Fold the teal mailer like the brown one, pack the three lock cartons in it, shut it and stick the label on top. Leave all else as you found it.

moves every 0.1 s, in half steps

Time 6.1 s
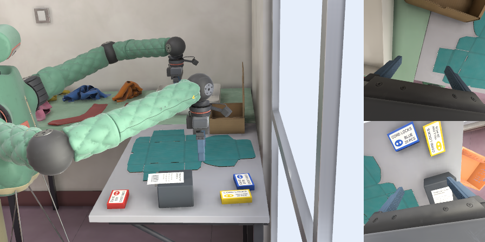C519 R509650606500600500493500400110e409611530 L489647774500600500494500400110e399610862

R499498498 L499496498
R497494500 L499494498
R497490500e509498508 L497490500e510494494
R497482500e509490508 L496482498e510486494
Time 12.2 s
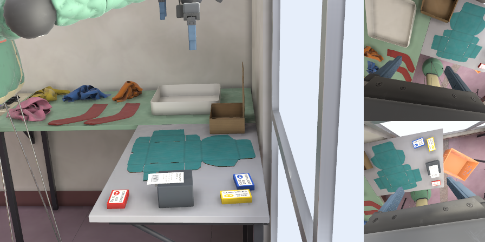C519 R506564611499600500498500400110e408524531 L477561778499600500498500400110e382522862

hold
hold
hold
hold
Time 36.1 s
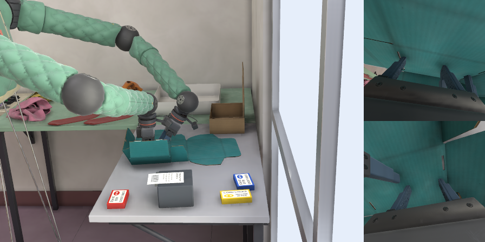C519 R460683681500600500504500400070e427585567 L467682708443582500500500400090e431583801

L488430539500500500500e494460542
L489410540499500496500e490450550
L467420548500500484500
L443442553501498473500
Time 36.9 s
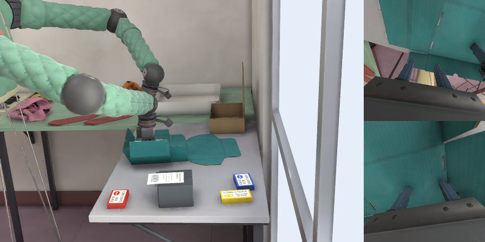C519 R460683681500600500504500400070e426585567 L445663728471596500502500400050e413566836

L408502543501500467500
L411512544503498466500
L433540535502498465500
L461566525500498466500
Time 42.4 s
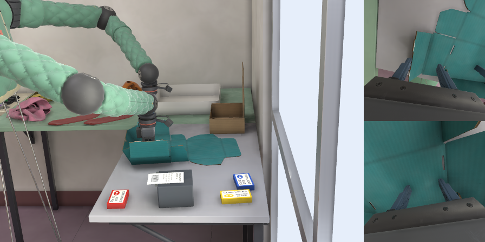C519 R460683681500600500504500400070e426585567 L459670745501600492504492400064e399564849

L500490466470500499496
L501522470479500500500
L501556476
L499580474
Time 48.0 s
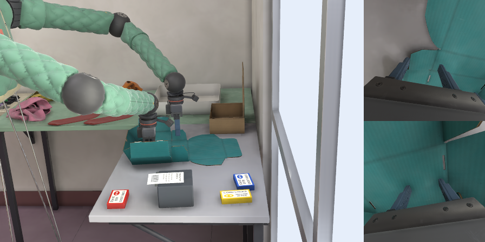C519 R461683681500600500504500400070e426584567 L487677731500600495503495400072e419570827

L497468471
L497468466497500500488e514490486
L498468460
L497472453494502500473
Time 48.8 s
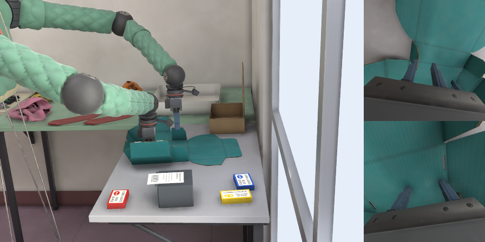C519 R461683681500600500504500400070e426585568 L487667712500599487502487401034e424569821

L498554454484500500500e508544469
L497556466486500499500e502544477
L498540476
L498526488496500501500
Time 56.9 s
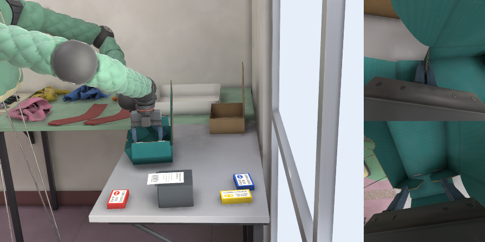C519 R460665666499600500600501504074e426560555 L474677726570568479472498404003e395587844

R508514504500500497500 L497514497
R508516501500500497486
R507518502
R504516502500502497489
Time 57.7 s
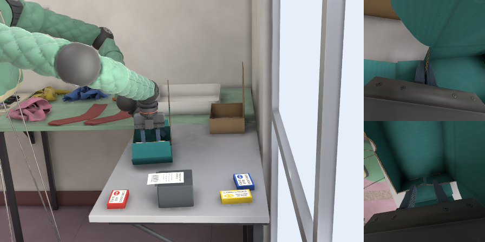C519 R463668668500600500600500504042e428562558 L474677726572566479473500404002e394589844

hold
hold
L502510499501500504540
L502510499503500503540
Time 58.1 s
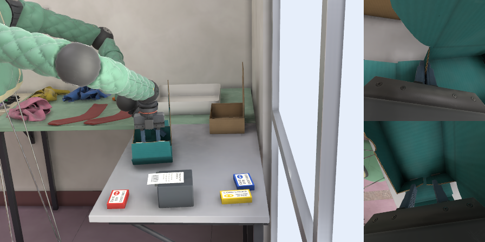C519 R463668668501600500600499504041e428562558 L474678726572566479473500404007e394589844

L502510499501500502540
L499502496501500502540
L497500497500500500520
hold
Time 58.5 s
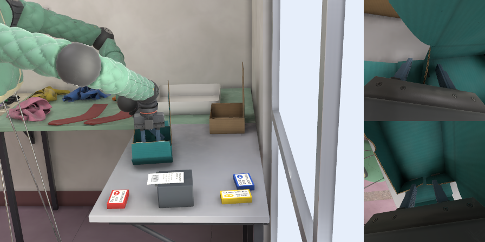C519 R463668668501600499600499503041e428562558 L474679726571567480473500404060e395589844

L496498498500498500500
L485492497501488510500
L471484496503478519500
L458482496504472523500
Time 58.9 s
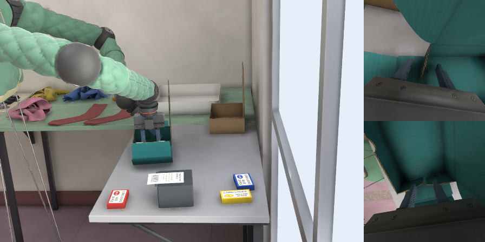C519 R463668668501600500600499504041e428562558 L470677725567574488484499401060e396589843

L452488499503472526500e521498482
L452496502503470526500e523500481
L459500495504472523500
L477502457502484514500
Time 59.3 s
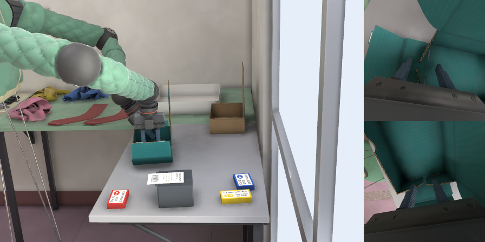C519 R463668668501600500600499504041e428562558 L462677726555584501503499400060e400589839

L493496427e548526439
L494466455e531500469
L487434506e502470514
R496520498 L478418542e478454545
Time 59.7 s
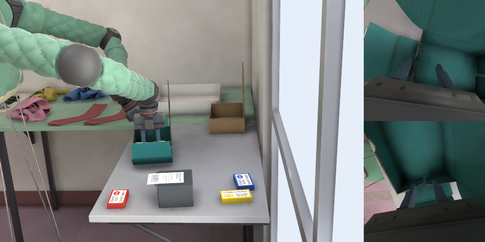C519 R463668668501600500600499504041e428562558 L459668719553585502505500400060e404589835

L474422556500500500500e467452554
L487446574e455454559
L503474587500500500460e444460563
L512490598496500501460e433458567
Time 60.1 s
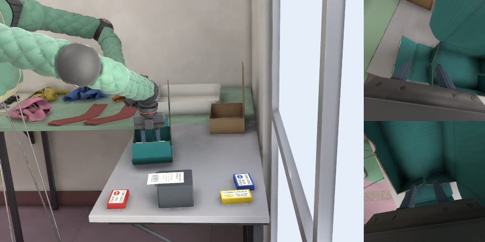C519 R463668668501600500600499504041e428562558 L458658736553585502505499400059e394579848

L516496599493500501460e429460562
L518498600491500502462e427462559
L516504596490500503500e429466552
L514526585490500501500e440478540
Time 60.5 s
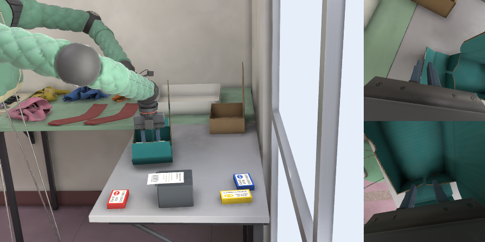C519 R463668668501600499600499504041e428562558 L461660757551586496505492400010e378570862

L513550568490500501500
L507568533491500502500
L501570502488500502530
L501550467479500500500
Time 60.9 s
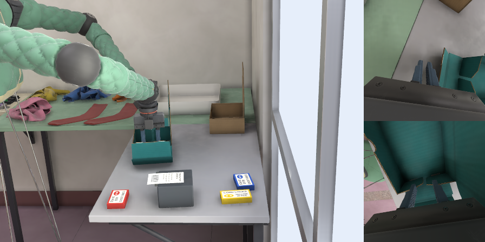C519 R463668668501600500600499504041e428562558 L463674763551585488505484401015e372573864

L502524446467500499536
L500508432462500498500e508522491
L500500432461500497516e507524489
L500488445461500497500e496520495
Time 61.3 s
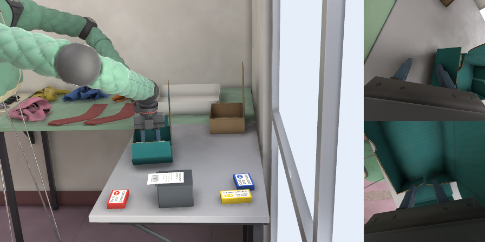C519 R463668668501600499600499504042e428562558 L464676750552578465505457410061e372578863

R497520497500500500506 L499480459462500498500e490512501
L499474459473502499500e502508496
L502470449486502499500e518510487
L501474442e530516480
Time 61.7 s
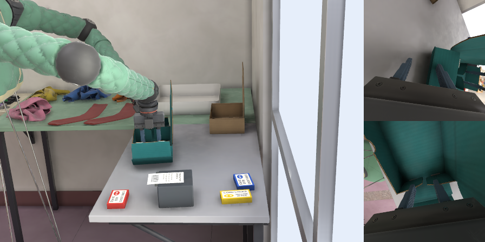C519 R463668668501600499600499503045e428562558 L464671742553571453504443418062e371579863

L501482439e536522475
L501490436e540526469
L501498436e543530464
L500502438e541530465
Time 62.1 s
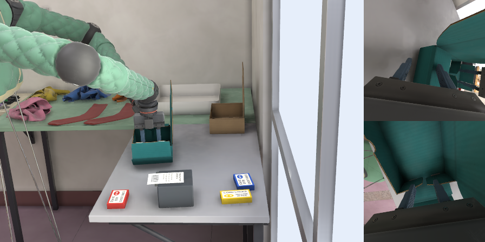C519 R464668668502600499600498503045e428562558 L465668728553570452504442419062e377584858

L501502442e540528466
L500502448e535524468
L501502460e528518474
L498500476e520510483
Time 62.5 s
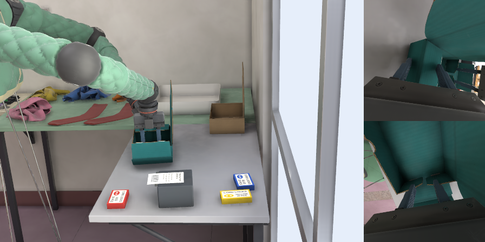C519 R464668668502600499600498503045e428562558 L465668719553571453504442418063e383589852

hold
L497498497500500500500
hold
L497500497503500500493
L497504497516496497500
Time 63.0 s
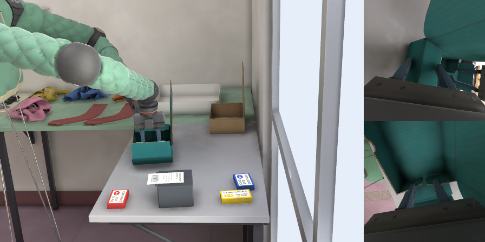C519 R464668668502600499600498503045e428562558 L465668719553571453504443418063e384590852

L499508498530494493487
L497508497536494490500
L499508496535496489490
L499512498537496488493e539516462
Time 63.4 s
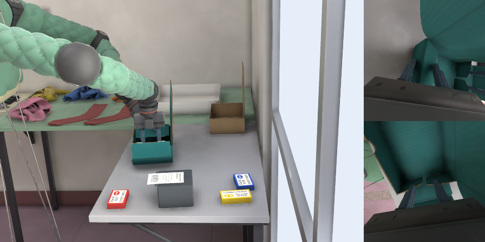C519 R464668668502600499600498503045e428562558 L465670720559576474505464407042e388593847

L499514498537496488495
L498518501538496489500
L500518506537498488491
L500514506529498488500
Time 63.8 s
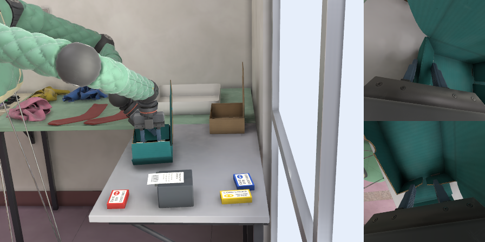C519 R464668668502600499600498503045e428562558 L465674720567574496505490401035e395597839

R495522497 L500512503522498489490e522512474
L498506507512500493485
L498500510503500497490
L498498513500500500490
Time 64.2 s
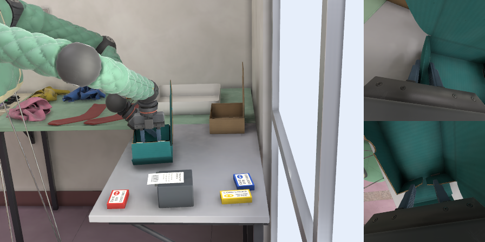C519 R464668668502600499600498503045e428562558 L465675722571570503505499400021e397599836

L498496513501500502490
L499496511501500502491
hold
hold
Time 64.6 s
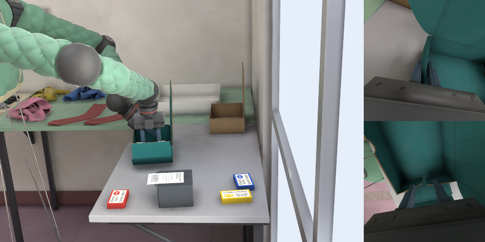C519 R464668668502600500600498503045e428562558 L465675722571571502504499400014e396598837

hold
hold
L500496506502498499492
hold
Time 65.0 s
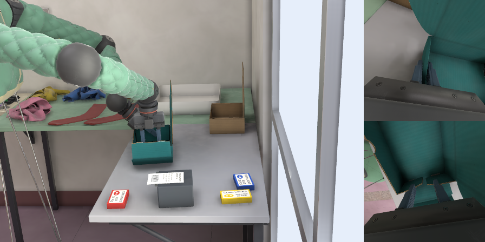C519 R464668668502600500600498503045e428562558 L465675723571571503505499400011e396598838

L498496504503500500497
hold
L498496504502498499497
hold
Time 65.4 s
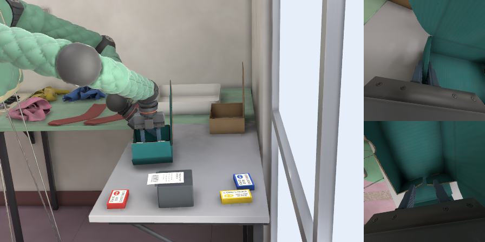C519 R464668668502600499600498504045e428562558 L465675723571571503505499400010e396598837

hold
hold
L500494503501500502500
hold
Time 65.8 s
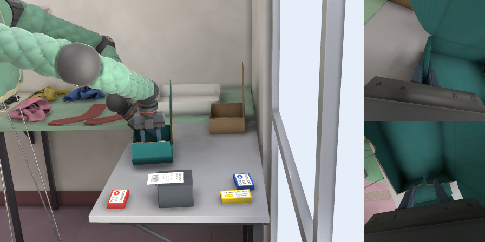C519 R464668668502600499600498504045e428562558 L465675723571571503505499400010e396598837

hold
L500496503
hold
hold
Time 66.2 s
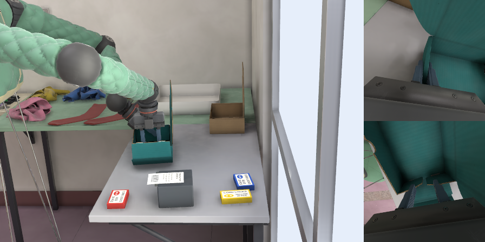C519 R464668668502600499600498503045e428562558 L465675723571571503505500400009e396598837

hold
hold
hold
R495494497e501498502
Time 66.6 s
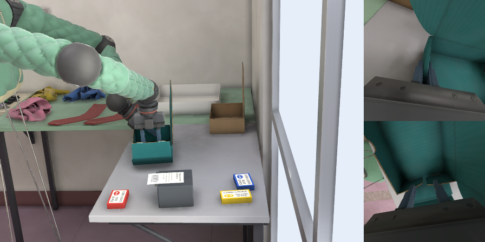C519 R464668668502600499600498503045e428562558 L465675723570571503505500400009e396598837

R493466495503502503465e498484491
R492452496507514499500e492482481
R488448495509528495500
R482452494510534494500
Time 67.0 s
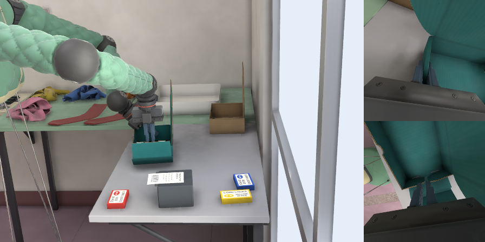C519 R463661668502600502600498496010e426558554 L465675724570571503505500400009e396598838

R484454493513534494500
R488456486513534494500
R492460481513534494500
R497466474513534494500
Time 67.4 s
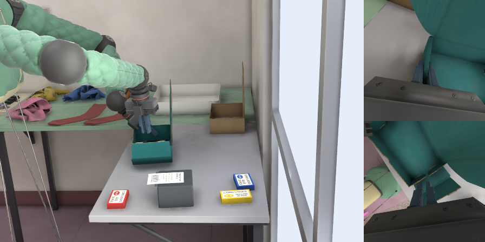C519 R460650665509599511594495467010e419557544 L465675723570571504505500400009e396598838

R502474465513534494500e467498457
R506484458512534495500e465504459
R511490457512534493500e462512458
R512496456512534493500e462516461
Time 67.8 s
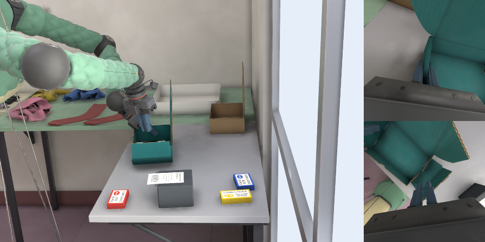C519 R462647657517597517583495444010e411557534 L465675723570571504505500400009e396598838

R514498457513534494500e463512463
R514500457512534495500e466516469
R514500457510534494500e466516469
R512500458512534493500
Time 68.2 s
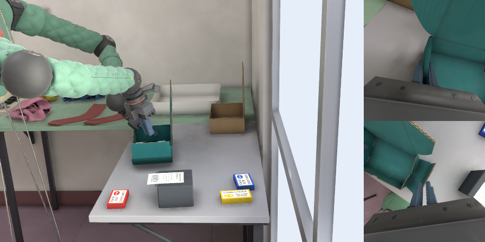C519 R465647648526595520566498425010e402560526 L465675723570571504505500400009e396598838

R514502457512534493500
R512508458513534494500
R512512461513534494500 L497500500
R510524468510534494500 L499506498
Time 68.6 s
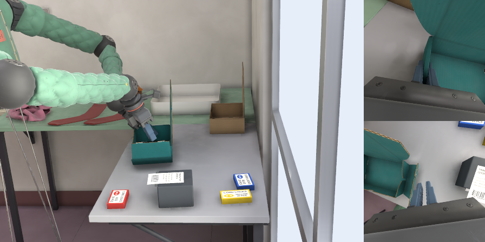C519 R468649639535591521544503410010e393564519 L465675723570571504505500400009e396598838

R508532478510536494500 L497514497
R504538489512534493500e491540505 L499522498
R502544496512534493500e495540507 L499530498
R501544502512534493500 L499534498
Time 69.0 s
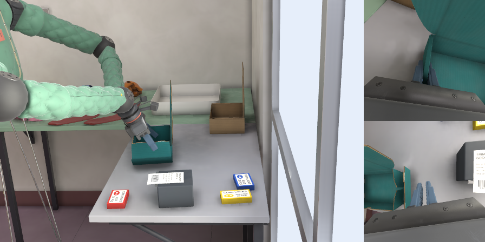C519 R469657636545588518520510403010e390571518 L465677723571571504505500400009e396599837

R500544503512532495500 L499542498
R501540504507520496500 L499550498e503522485
R501536504 L500554500e501524483
R501520504 L500552500
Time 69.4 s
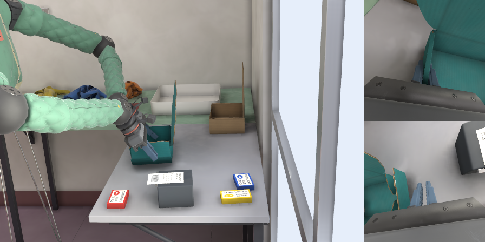C519 R469666636550585515505515401010e389580521 L464679723567574503505500400009e397599836

R501500502 L501500502500500500500
L501498502499500498500
hold
L496502501
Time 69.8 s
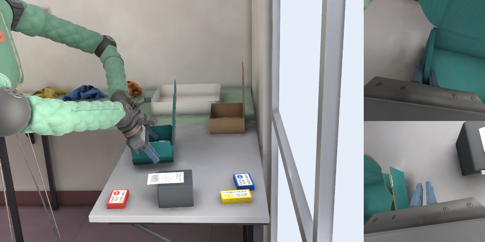C519 R470667636550585515505515401010e389580520 L465679723564577503504500400009e397598837

hold
hold
L498502501
L498502501
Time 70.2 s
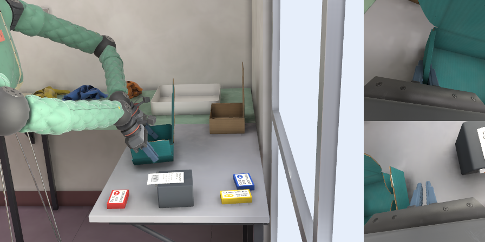C519 R469666636550585515505515401010e389580520 L465678723565576503505500400009e397598837

L500500500
hold
hold
hold
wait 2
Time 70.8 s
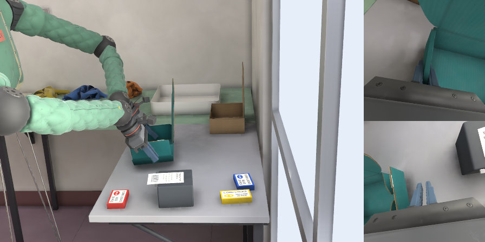C519 R470666636550585515505515401010e389580520 L465678723566575503505500400009e397598837

L500504503501500489500
L503508503501500483500e499514490
L501518504501498486500e501514489
L500528503
